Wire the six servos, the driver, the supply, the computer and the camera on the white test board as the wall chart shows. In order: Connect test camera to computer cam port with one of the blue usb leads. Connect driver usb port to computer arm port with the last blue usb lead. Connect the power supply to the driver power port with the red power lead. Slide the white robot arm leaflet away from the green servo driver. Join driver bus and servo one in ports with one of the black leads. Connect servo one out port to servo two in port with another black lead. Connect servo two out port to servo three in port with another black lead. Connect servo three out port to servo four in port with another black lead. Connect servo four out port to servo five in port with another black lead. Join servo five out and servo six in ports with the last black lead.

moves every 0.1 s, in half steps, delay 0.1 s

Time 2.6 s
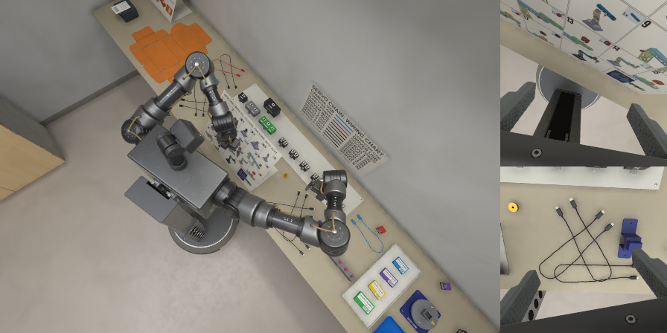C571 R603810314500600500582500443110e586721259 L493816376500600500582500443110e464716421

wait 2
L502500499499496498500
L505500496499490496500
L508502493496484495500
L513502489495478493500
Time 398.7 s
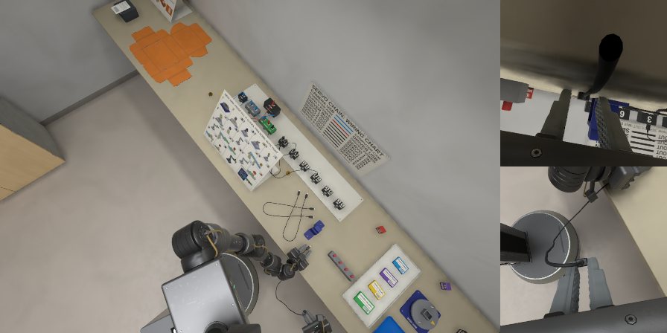C571 R587834182480589542591500542012e598761093 L607876255569548555438500578030e522799254

L498502501500500500470
hold
hold
hold
L500502500
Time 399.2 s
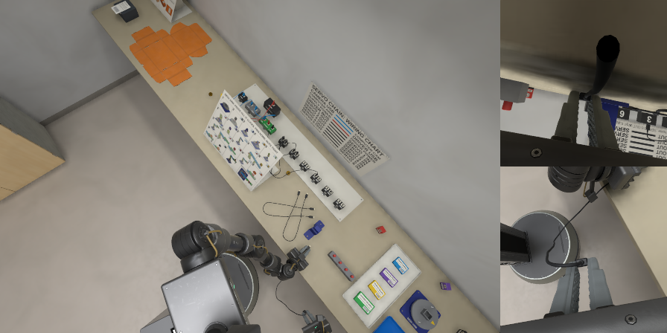C571 R587834182480589542591500542012e598761093 L607876255569547555438500578012e522799254

hold
L500502500500500500500
hold
hold
R501492508503500501500 L500490500
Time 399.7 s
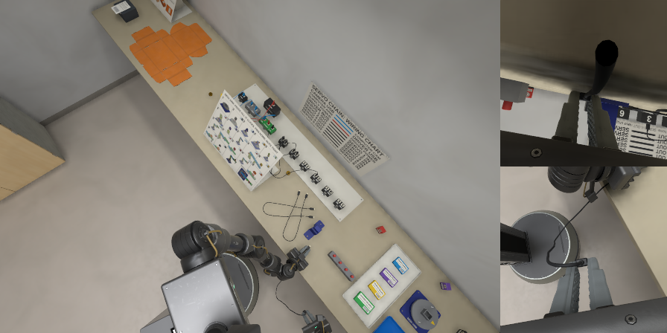C571 R587834182480589542591500542012e598761093 L607876255569547555438500578012e522799253

R500482517503502503500 L501476502
R501472527504504505500 L501456508499502498500
R501466532504504505500 L498444511497504497500
R500462536505504507500 L493436522495506493500e519474593
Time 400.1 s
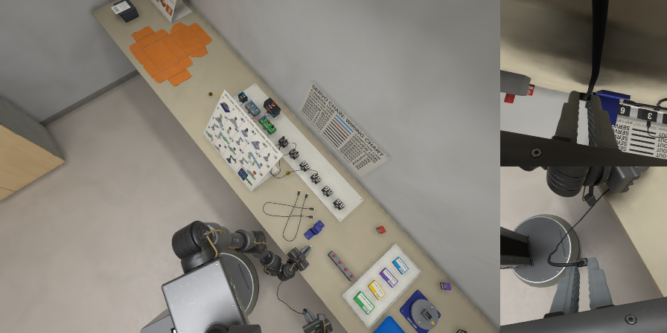C571 R587831185479587544591501541012e599760094 L607872255569547554438500579012e523798260

R500462536505504507500 L491434529493508492500
R502462535505504507500 L488432536490512491500
R502464533504504505500 L485430540488514490500
R500462534504504505500 L480426545488514490500
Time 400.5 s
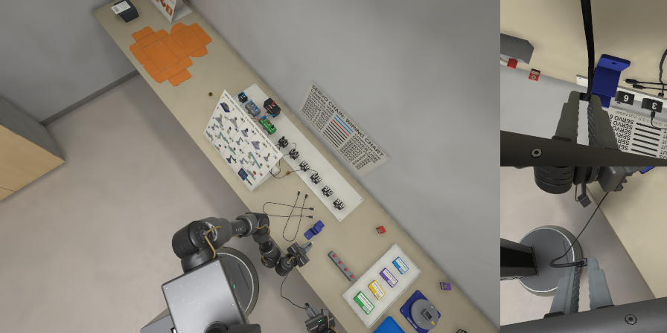C571 R588823192477585547592504538012e602759098 L605858260574547548443507582012e527792280

R500462536504504505500 L479424548486514490500
R500464536504502505500 L475424549482516492500e475452607
R500466536504502505500 L472422553478516493500e453450617
R500466534502502506500 L470422558477516496500
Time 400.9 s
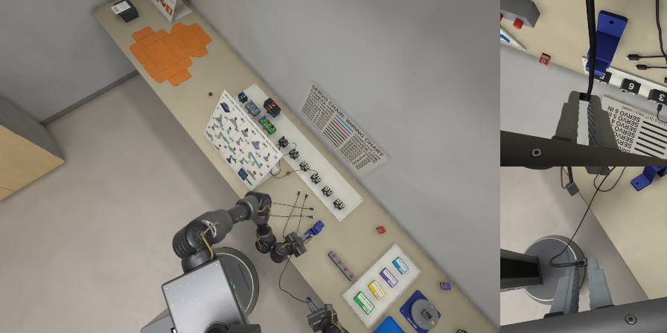C571 R588816199475583550593506536012e605758103 L600843269581547534453519586012e526781301

R498464537502502506500 L469422560476516498500
R500464536501502504500 L469432556477514500500
R501466538501504504500 L469444550480510503500
R500468536 L471454544481508505500
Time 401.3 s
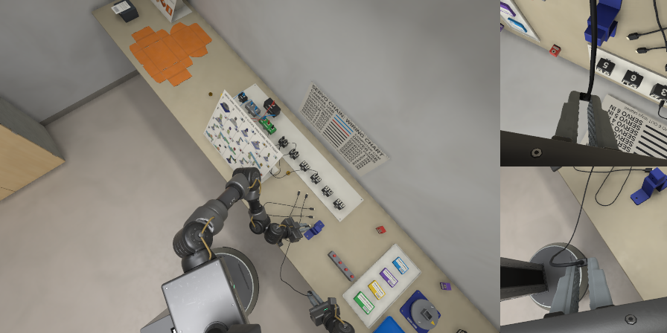C571 R588809206473581552593509535012e609756110 L594828280585550518462534586012e513768325

R501468538501502504500 L473458542481508507500
R503468537501502504500 L473460542482508509500e449418559
R501468538501502504500 L473462542480506509500e455416551
R501470538501502502500 L473464544479504512500
